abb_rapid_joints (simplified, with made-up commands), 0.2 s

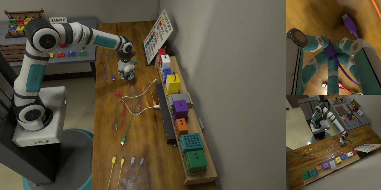R joints -31 25 99 1 54 117, 526 283 37, 0 2 -100, 4 -100 -2, 16, tips 0 -26 145, 13 -4 147, 7 9 144, -7 9 144, -14 -4 146. Torso joints 470. Base. Camera 513 -563 906, 8 62 -78, 99 -12 1
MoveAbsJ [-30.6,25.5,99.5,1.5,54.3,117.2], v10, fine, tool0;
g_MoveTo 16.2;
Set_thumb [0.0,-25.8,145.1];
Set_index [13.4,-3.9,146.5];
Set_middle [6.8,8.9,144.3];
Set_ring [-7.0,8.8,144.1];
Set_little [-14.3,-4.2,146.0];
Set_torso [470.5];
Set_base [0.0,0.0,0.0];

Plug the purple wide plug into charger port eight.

MoveAbsJ [-30.6,25.5,99.6,1.5,54.2,117.2], v10, fine, tool0;
g_MoveTo 0.4;
Set_thumb [0.0,-22.9,144.0];
Set_index [3.5,-0.9,141.4];
Set_middle [2.8,4.9,142.3];
Set_ring [-3.0,4.9,142.0];
Set_little [-5.3,-2.1,141.8];
Set_base [0.0,-0.1,0.0];
